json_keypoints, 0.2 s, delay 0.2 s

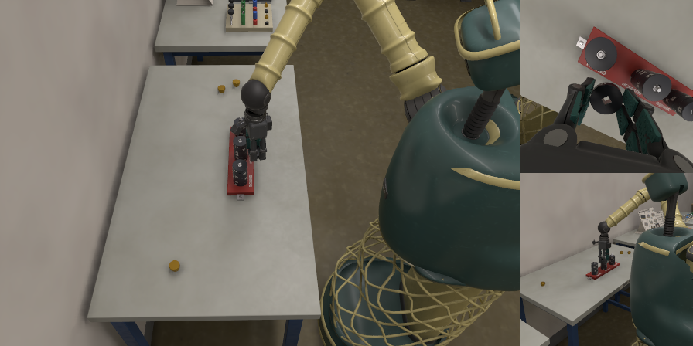R 593 -171 131, 0 1 -100, 32 -95 -1, 48. Base. Camera 509 769 1153, 5 -64 -77, -100 -8 1
{"arm": {"points": [592.8, -172.7, 250.8, 581.7, -138.7, 131.3, 603.7, -203.1, 130.3]}, "base": [0.0, 0.0, 0.000]}

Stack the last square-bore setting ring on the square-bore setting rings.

{"arm": {"points": [632.4, -265.7, 271.8, 627.6, -236.3, 152.0, 637.1, -293.7, 151.6]}}
